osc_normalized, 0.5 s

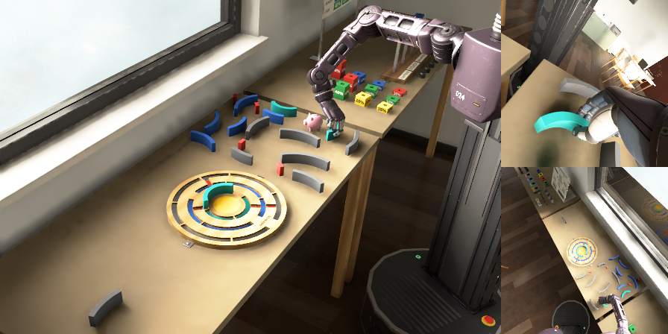R 287 -381 832, 0 0 -100, -19 98 0, 12, tips 12 24 105, 21 48 106, 5 50 106, -8 34 55, -16 29 51. Base. Camera 1386 978 1847, -41 -72 -56, -88 47 3

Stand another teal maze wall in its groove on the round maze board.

[0.003, -0.001, 0.215, 0.002, 0.000, -0.001, 0.75, 0.000, 0.000, 0.000, 0.000, 0.000, 0.000, 0.000, 0.000, 0.000, 0.000, 0.000, 0.000, 0.000, 0.000, 0.000, 0.000, 0.000, 0.000]
